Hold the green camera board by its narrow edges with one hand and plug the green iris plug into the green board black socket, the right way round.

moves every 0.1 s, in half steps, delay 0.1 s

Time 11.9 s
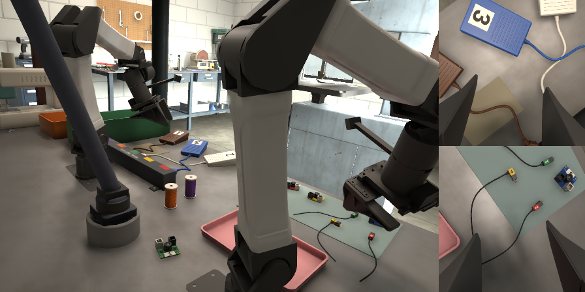C518 R576565376514589543587469538075 L465564500547588500500500400075

hold
R480502514499490502500
R450506538498476503496
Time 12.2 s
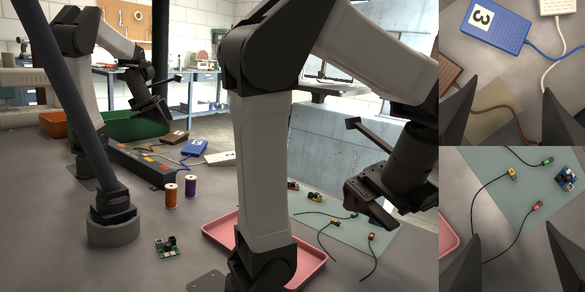C518 R575565376514589543587469538075 L465564500547588500500500400075

R421510556494464506500
R402512561494456506500
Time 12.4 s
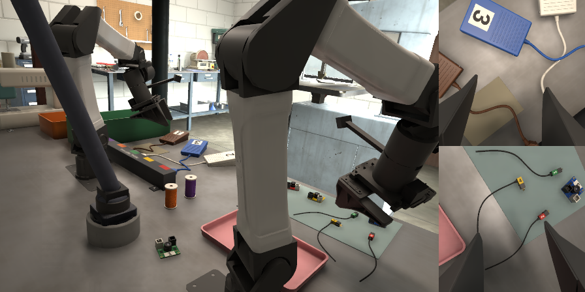C518 R570565381508590543584470546071 L465564500547588500500500400075

R393512554492454507500
R384512544490450506496
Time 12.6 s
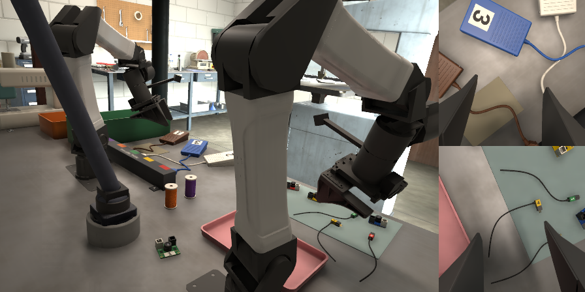C518 R561566387500591542577473558071 L465564500547588500500500400075

R382512533491450504500
R378512524491448504500
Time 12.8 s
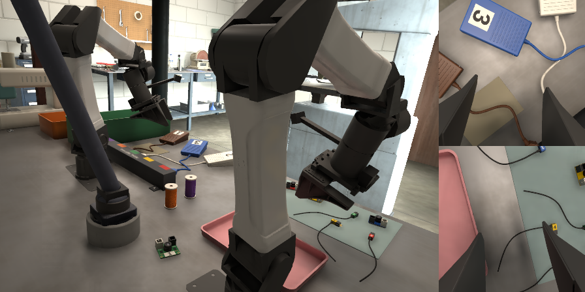C518 R550567391492592539567476570067 L465564500547588500500500400075

R377514512489448503500
R374514501487446502496
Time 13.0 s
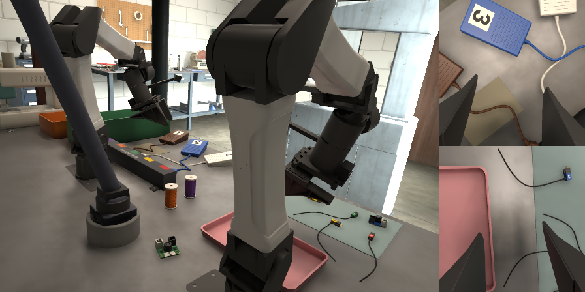C518 R539568394485592535555479581067 L465564500547588500500500400075

R377516489488446500500
R377516477488444500500
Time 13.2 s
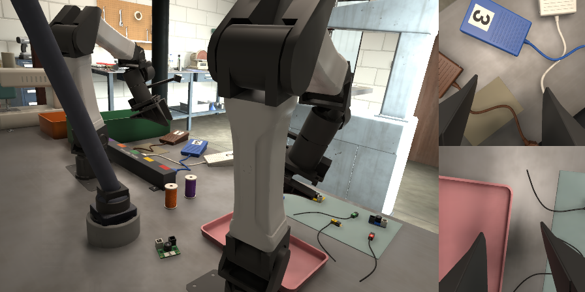C518 R527569394478593528541482589063 L465564500547588500500500400075

R382518464488442500500
R384520454488442497496
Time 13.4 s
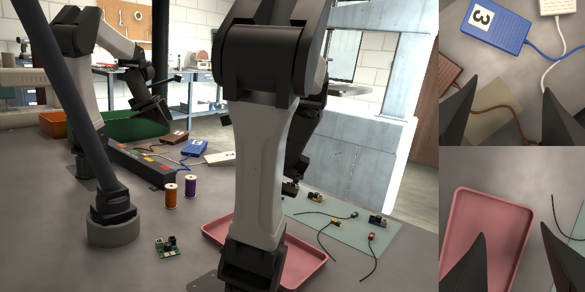C518 R515571393474594521525486596063 L465564500547588500500500400075

R390522443489442496500
R397522431489442496500
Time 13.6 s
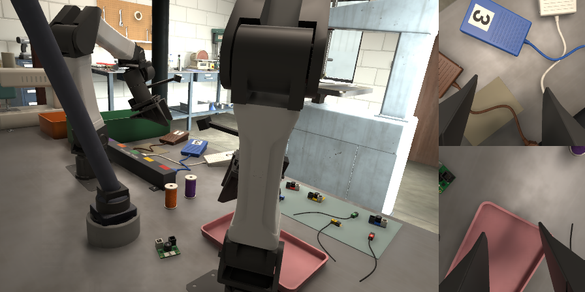C518 R504573389471595512506489599059 L465564500547588500500500400075

R407524421489440496500
R418528411488440493496
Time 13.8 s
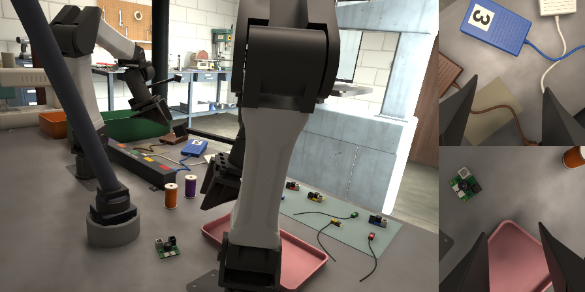C518 R494574382470595504488492599059 L465564500547588500500500400075

R435536412491444492500
R454544423492454493500
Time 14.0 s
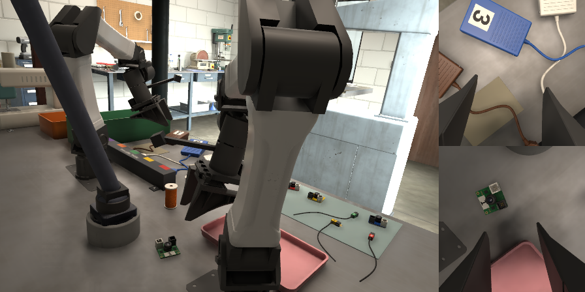C518 R488576376471596497473495596055 L465564500547588500500500400075

R475536447496468495500
R488522472
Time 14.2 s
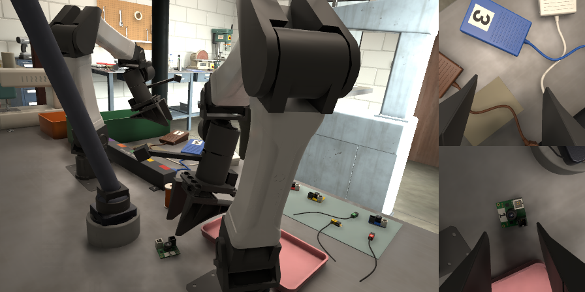C518 R483580369474596490459499591055 L465564500547588500500500400075

hold
hold
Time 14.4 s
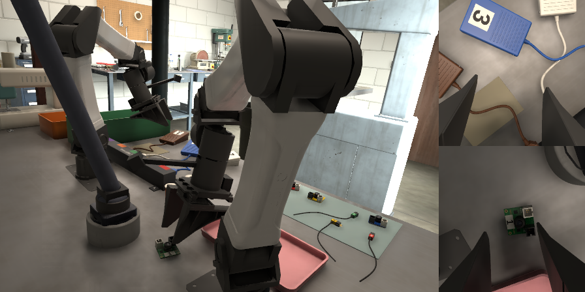C518 R481582366475596487453500588055 L465564500547588500500500400075

R501504498500500500500
R493512500501502503500
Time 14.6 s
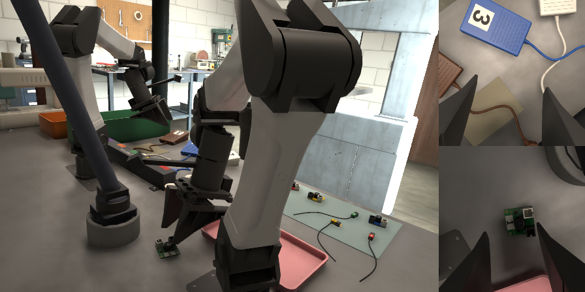C518 R481583365475596487453500588055 L465564500547588500500500400075

R483520502502506508500
R479524504501506510500
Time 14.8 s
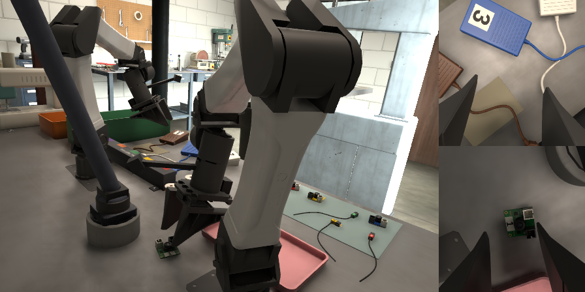C518 R481584365474596488453499588055 L465564500547588500500500400075

R483528502500506507500
R490530501
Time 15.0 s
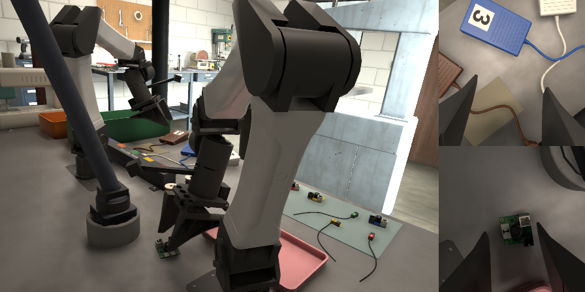C518 R479586366471595489455497589055 L465564500547588500500500400075

R496532500
R496526500
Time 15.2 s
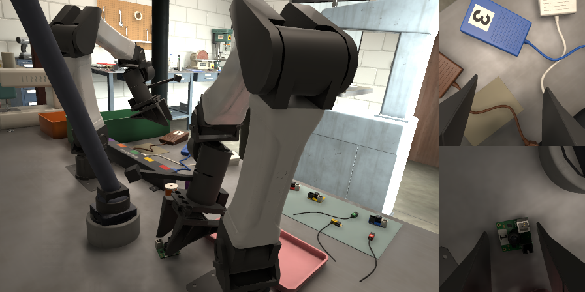C518 R478589366471595489456497590055 L465564500547588500500500400075

R496518500
R498510499
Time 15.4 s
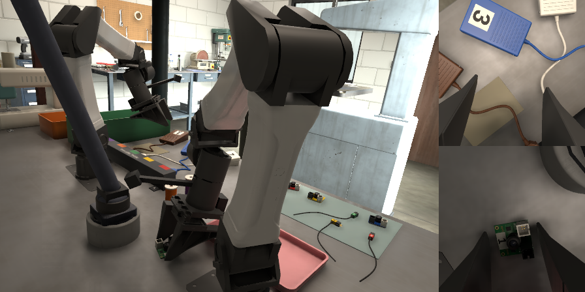C518 R478592366471595489456497590055 L465564500547588500500500400075

hold
R498506499
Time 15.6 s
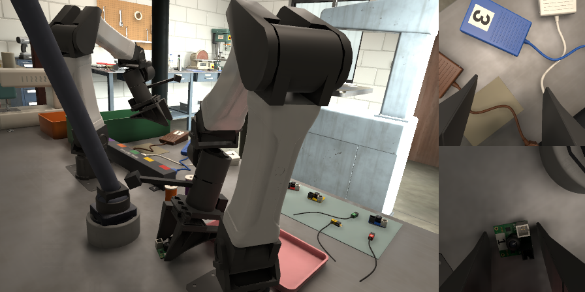C518 R478592366470595489456497590054 L465564500547588500500500400075

hold
R498506499500500500496
R498508499
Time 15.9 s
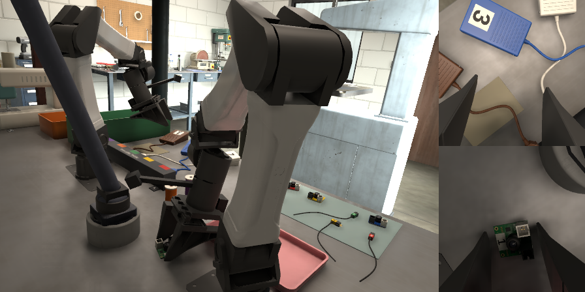C518 R478592366470595489456497590055 L465564500547588500500500400075

R499510497
R500512496498500499460
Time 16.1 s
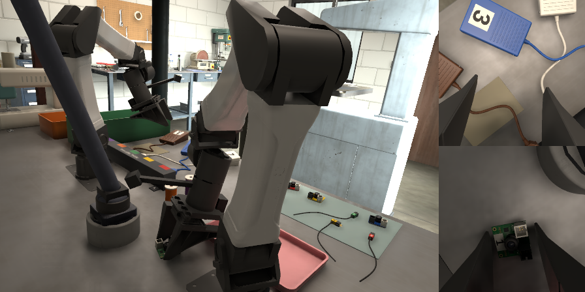C518 R478592366470595490457496590050 L465564500547588500500500400075

R499510497500500500460
R504510493498498499490
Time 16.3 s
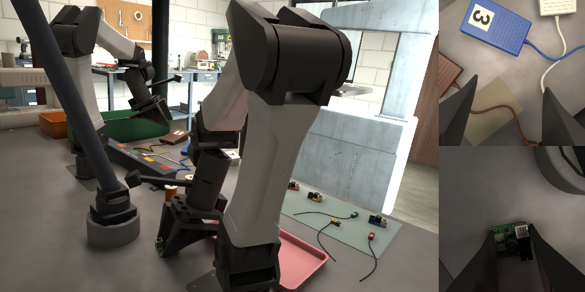C518 R477592367469595490457495590037 L465564500547588500500500400075

R507510495498498496490
R506510497499498495490
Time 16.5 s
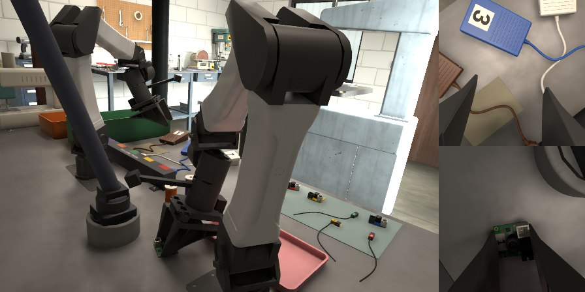C518 R477592366468594490457495590037 L465564500547588500500500400075

hold
hold
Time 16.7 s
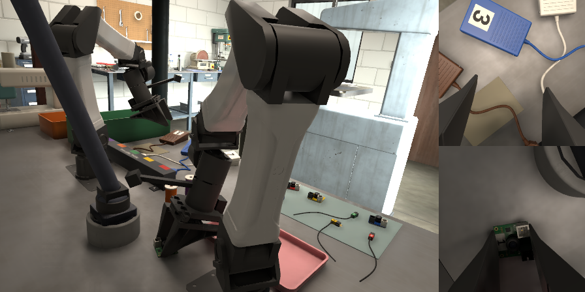C518 R477592366468594489457496590037 L465564500547588500500500400075

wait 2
R514476499500500496500
R526442508500502496500
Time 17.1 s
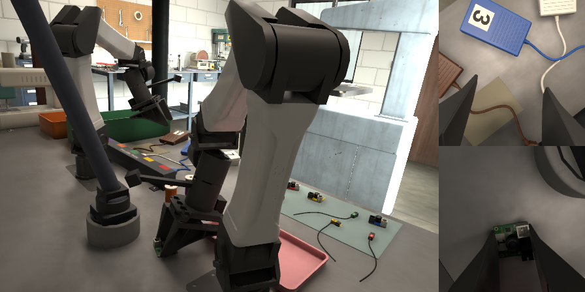C518 R477592366468594489457496590037 L465564500547588500500500400075

R541426533502508497500
R557436554502514497500
